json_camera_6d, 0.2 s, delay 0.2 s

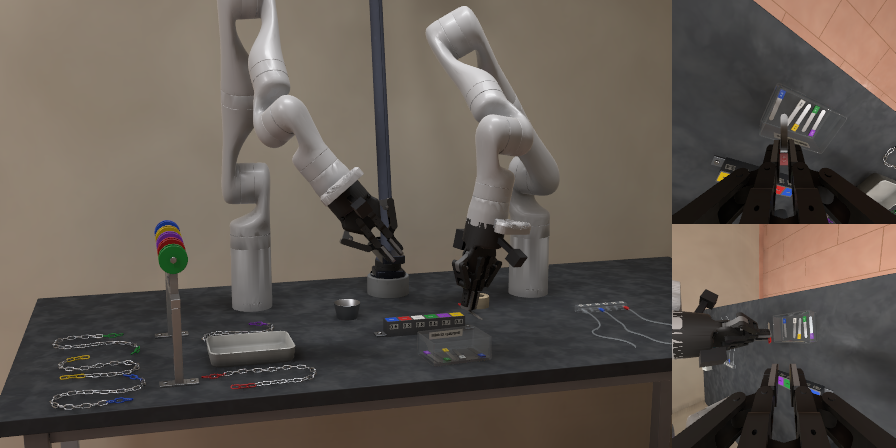R 100 44 1649, 65 75 9, -75 66 -8, 13. L 256 137 1670, -18 97 18, -72 0 -70, 8. Camera 555, -1 -98 -18
{"right": {"position": [0.100, 0.044, 1.649], "rotation": [0.121, 0.015, -0.993, -0.750, 0.656, -0.081], "gripper": 0.013}, "left": {"position": [0.256, 0.137, 1.670], "rotation": [0.675, 0.248, -0.695, -0.717, -0.004, -0.697], "gripper": 0.008}}

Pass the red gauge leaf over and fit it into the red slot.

{"right": {"position": [0.145, 0.046, 1.656], "rotation": [0.043, 0.103, -0.994, -0.770, 0.637, 0.033], "gripper": 0.013}, "left": {"position": [0.262, 0.128, 1.670], "rotation": [0.798, 0.396, -0.454, -0.503, 0.024, -0.864], "gripper": 0.000}}
